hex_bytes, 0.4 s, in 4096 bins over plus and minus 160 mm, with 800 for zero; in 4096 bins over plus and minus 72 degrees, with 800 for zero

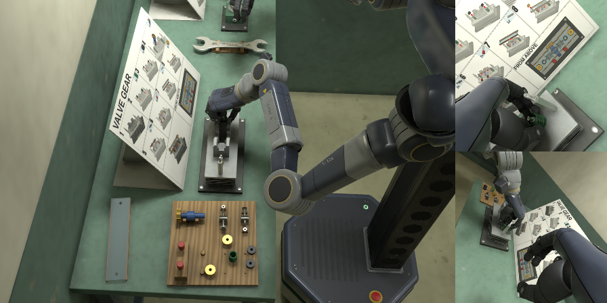R 46 994 1145, -13 96 -26, -41 -29 -86, 32, tips 15 24 124, 24 70 125, 6 70 125, -10 40 66, -21 39 59. L -13 1131 877, -3 100 -8, 96 0 -27, 14, tips 15 -32 124, 24 -61 125, 6 -60 125, -10 -43 56, -22 -42 51. Base. Camera 1217, 0 83 56, 100 0 0

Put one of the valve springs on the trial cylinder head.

800800800800800800ABB800800800800800800800800800800800800800800800800800800800800800C8D7FF86C8108057B680C8017B3811800800800800800800800800800
